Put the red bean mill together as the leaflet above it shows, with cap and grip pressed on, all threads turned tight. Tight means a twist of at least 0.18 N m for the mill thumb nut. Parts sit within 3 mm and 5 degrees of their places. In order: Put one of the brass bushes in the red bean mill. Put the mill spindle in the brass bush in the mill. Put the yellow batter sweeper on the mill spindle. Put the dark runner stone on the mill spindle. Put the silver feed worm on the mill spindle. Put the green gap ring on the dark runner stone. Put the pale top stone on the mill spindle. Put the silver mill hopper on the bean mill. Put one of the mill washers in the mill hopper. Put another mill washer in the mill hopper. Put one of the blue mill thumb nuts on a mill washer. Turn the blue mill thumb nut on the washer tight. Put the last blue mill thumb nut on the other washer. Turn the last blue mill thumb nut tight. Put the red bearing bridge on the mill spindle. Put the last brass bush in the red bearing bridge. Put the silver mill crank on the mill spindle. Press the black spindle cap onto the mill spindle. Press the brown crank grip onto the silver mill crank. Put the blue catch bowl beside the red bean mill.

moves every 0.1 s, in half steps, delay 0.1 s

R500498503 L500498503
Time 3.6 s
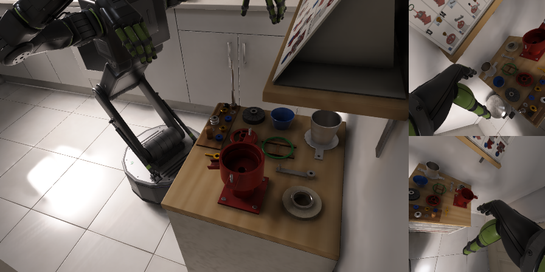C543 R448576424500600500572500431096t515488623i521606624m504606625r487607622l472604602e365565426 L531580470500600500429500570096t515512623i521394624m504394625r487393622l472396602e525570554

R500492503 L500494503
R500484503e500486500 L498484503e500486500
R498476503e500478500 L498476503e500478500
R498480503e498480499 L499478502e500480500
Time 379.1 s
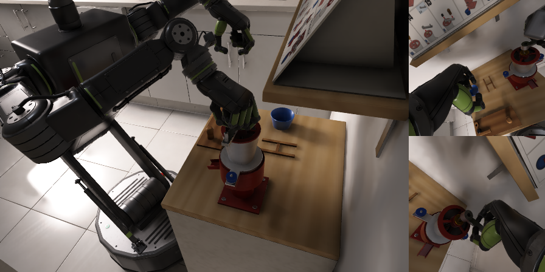C543 R505602368499599485591495458004t518532607i518559609m506545563r490543556l478542551e421572343 L509591431494598484407500536015t517474607i517432608m506456574r490460566l479461559e505565520

R493498502500504500500
R498498496500488500500
R500498493500478500500
R502498494500480500500
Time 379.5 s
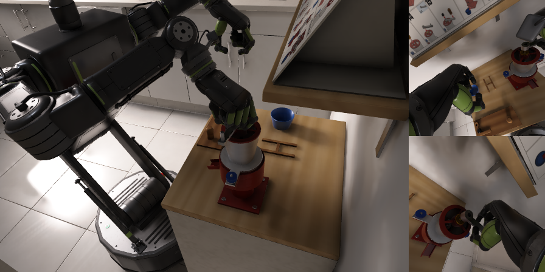C543 R505602369498599485589495455004t518532607i518559609m506545563r490543556l478542551e422572344 L509591431494598484407500536015t517474607i517432608m506456574r490460566l479461559e505565520

R500498497500496500500
R494498501500514500500
R492496504500522500500
R493496502498520499500
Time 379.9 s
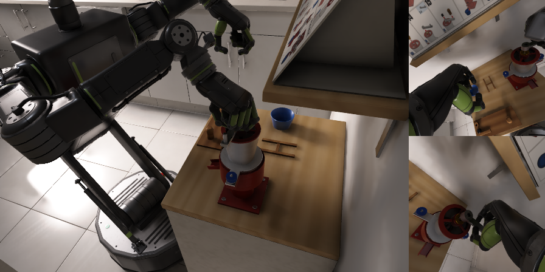C543 R505602368499599485591495458004t518532607i518559609m506545563r490543556l478542551e421572343 L509591431494598484407500536015t517474607i517432608m506456574r490460566l479461559e505565520

R497498500498504499500
R503498500500486500500
R504498498503478500500t500512493m500500499
R501498498501480498500
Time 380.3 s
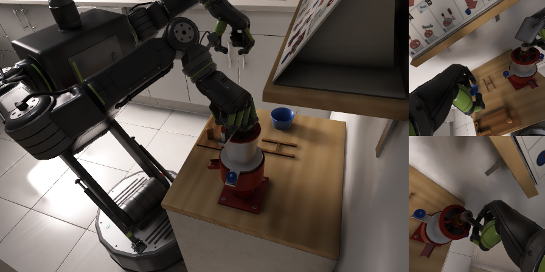C543 R505603368498599484589495455004t518532607i518559609m506545563r490543556l478542551e422572344 L509591431494598484407500536015t517474607i517432608m506456574r490460566l479461559e505565520

R496498499500496500500
R490496503500514500500
R489496505500522500500
R489498502500520500500
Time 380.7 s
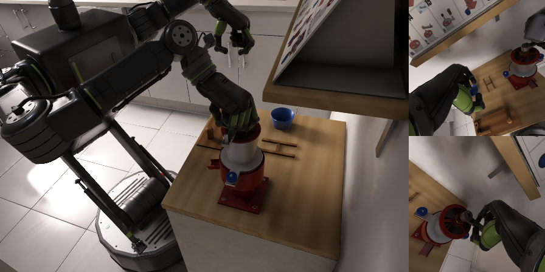C543 R505603368499599485591495458004t518533607i518559609m506545562r490543556l478542551e421572343 L509591431494598484407500536015t517474607i517432608m506456574r490460566l479461559e505565520

R495498496500504500500e504510501
R501498496500488500500e496510495
R502498497500488500500
hold
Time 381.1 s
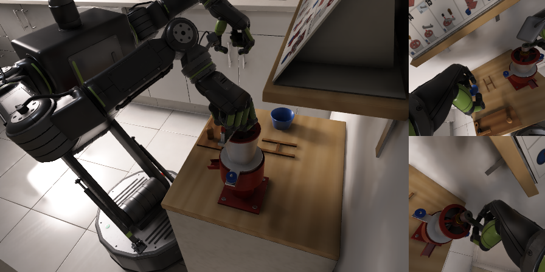C543 R505603368498599485589495454004t518533607i518559609m506545562r490543556l478542551e422573343 L509591431494598484407500536015t517474607i517432608m506456574r490460566l479461559e505564520

hold
hold
hold
hold
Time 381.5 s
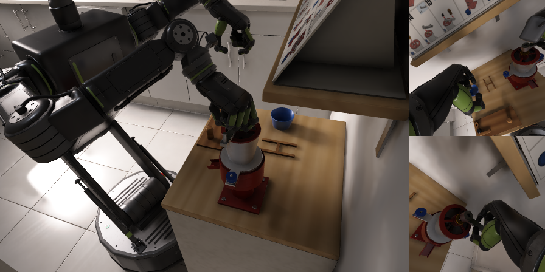C543 R505603368498599485590495456004t518533607i518559609m506545562r490543556l478542551e422573343 L509591431494598484407500536015t517474607i517432608m506456574r490460566l479461559e505565520

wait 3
R497504500501498498500
R498510499501496498500
R498512499501494498500
R498508499501492498500
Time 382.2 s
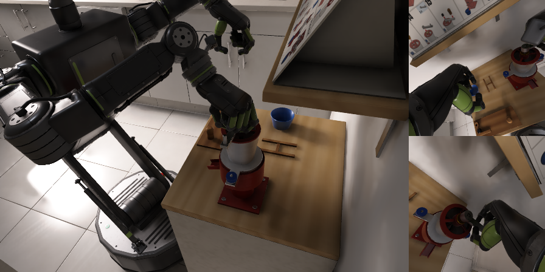C543 R505604368499599485590495457004t518533607i518559609m506545562r490543556l478542551e421574343 L509591431494598484407500536015t517474607i517432608m506456574r490460566l479461559e505565520

R498508499500492500500
R500508500500494500500t500509495i502489494
Rt500503498i501496498
Rt500499500i500501500
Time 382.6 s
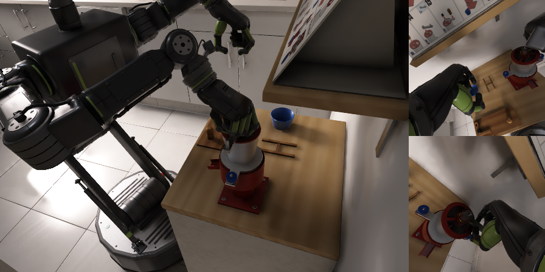C543 R506607368500599486592495462004t518533607i518559609m506545562r490543556l478542551e420575342 L509591431494598484407500536015t517474607i517432608m506456574r490460566l479461559e505565520

Rt500496501i500503500
Rt500494501i499505499
Rt500492501i499509499m500499505r500498503l501498502
Rt500496499i499506499m500498507r500497504l501497503
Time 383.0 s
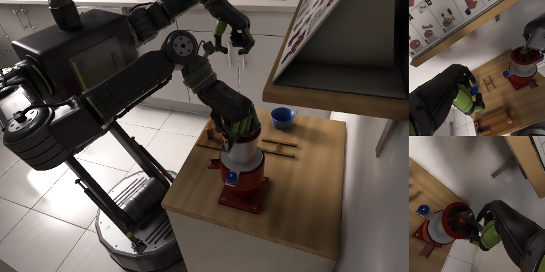C543 R506607368500599486592494462010t518529608i518562609m506545562r490543556l478542551e420576342 L509591431494598484407500536015t517474607i517432608m506456574r490460566l479461559e505565520

Rt500500499m500499508r500500505l500498505
Rm500500506r500499503
R496496499m500500505l500499503
Rr500500502l501500502
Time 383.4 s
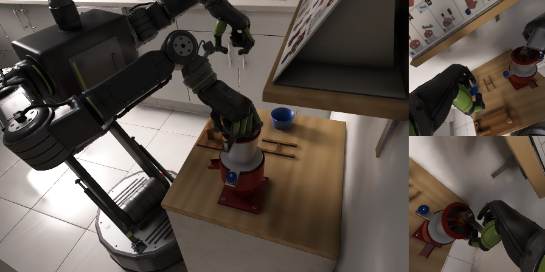C543 R506607368500599486592495462015t518526607i517568608m506544571r490541561l478539556e420576342 L509591431494598484407500536015t517474607i517432608m506456574r490460566l479461559e505565520

Rr500500502
R498496499r500500502l501500502
Rr500500502l500500502
Rr500500502
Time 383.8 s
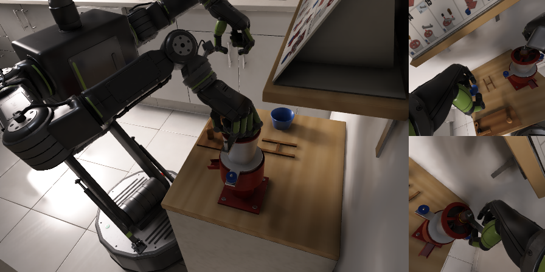C543 R506607368500599486592495462014t518526607i517568608m506543574r490540564l479539558e420575342 L509591431494598484407500536015t517474607i517432608m506456574r490460566l479461559e505565520

Rr500500502
Lt500502504i500496506m500500505
Lt500512513i500485515m499496522
Lt500525517i504472516m498474543
Lt499531512i506470509m499448544
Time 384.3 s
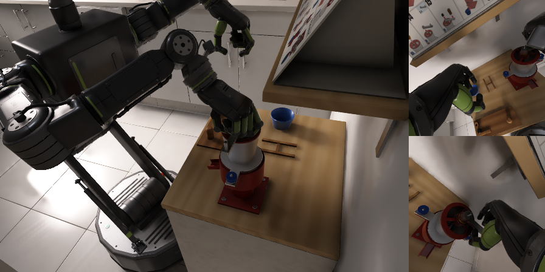C543 R506606368500599486592495462014t518526607i517568608m506543574r490540566l479539560e420575342 L509591431494598484407500536022t517478612i517425616m506457582r490460566l479461559e505565520

Lt500525503i505483502m501445526
Lt498513499i504494500m502466507
Lt498506498i502497499m501483499
Lm501493500
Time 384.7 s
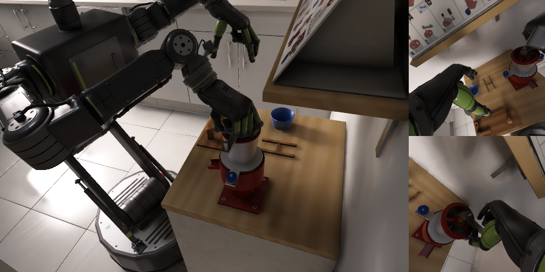C543 R506607368500599486592495462014t518526607i517568608m506543574r490540566l479539560e420575342 L509591431494598484407500536096t517510624i523397625m506400626r490460566l479461559e505565520

hold
Lt500501500
hold
hold
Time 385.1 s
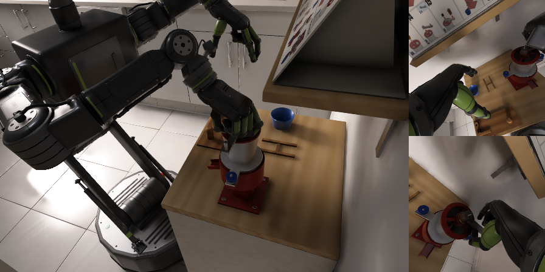C543 R506607368500599486592495462014t518526607i517568608m506543574r490540566l479539560e420575342 L509591431494598484407500536096t515512623i524394624m507393625r490460566l479461559e505565520

hold
R497476500 L495516511501510498500t500494502i500508502m500506500
R496454499 L494536525504522498500t500488502i500516502m500512500
R488452493504498498500 L492550539504530498500t500489501i500515501m500511500
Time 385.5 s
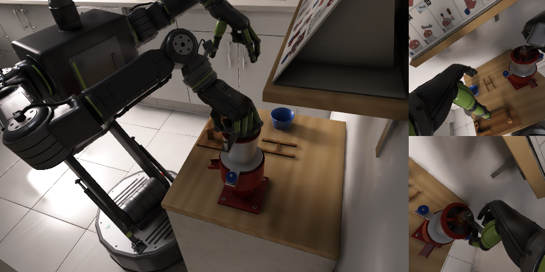C543 R506605368500599486592495462014t518526607i517568608m506543574r490540566l479539560e420574342 L509592431493599484408500538096t515511623i524396625m507395625r490460566l479461559e505566521

R477462483510498497500 L493560544504536498500t500489500i500510500m500512500
R456474465515498496500 L491564543504538495500t500491499i500509499m500512500
R436480448520498497500 L491564543504538495500t500490500i500510500m500512500
R424480437521500495500 L491564543504538495500t500488500i500511500m500512500
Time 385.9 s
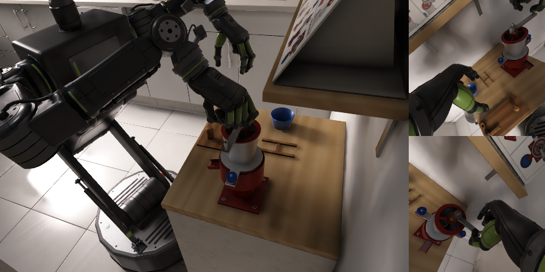C543 R501597365502600492593495463014t518526607i517568608m506543574r490540566l479539560e415572338 L508605441492599489420500560069t515496625i524413626m507411626r490460566l479461559e499577535

R420478437521498495500 L491564543504538495500t500488500i500512500m500512500
R420476439522498497500 L491566546504538495500t500490500i500512500m500512500
R425478443521498498500 L493566547502538497500t500490500i500506500m500506500
R440484454517498497500 L493566547504540495500t500491500i500504500m500506500
